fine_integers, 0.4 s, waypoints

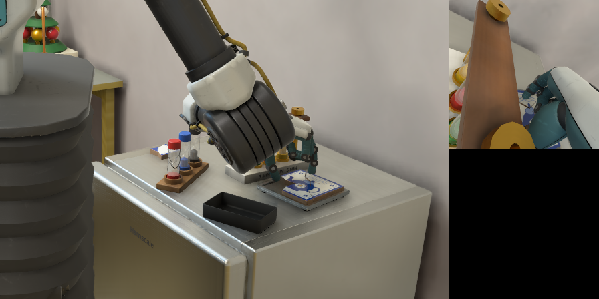R 276 -517 764, -3 -19 -98, 6 -98 18, 35, tips 15 13 125, 15 81 126, 6 44 69, -10 41 60, -22 40 55. Base. Camera -928 -201 1251, 93 -14 -34, -13 -99 5
27562,-51695,76367,29532,864,-499,3451,1500,1320,12450,1509,8110,12588,621,4432,6913,-995,4128,6015,-2159,3995,5461,0,0,0

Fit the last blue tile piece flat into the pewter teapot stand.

28694,-49444,85670,29370,6111,-2992,4570,1517,590,12406,1516,8794,12573,621,4308,7405,-983,3920,6551,-2123,3849,5853,0,-1,1
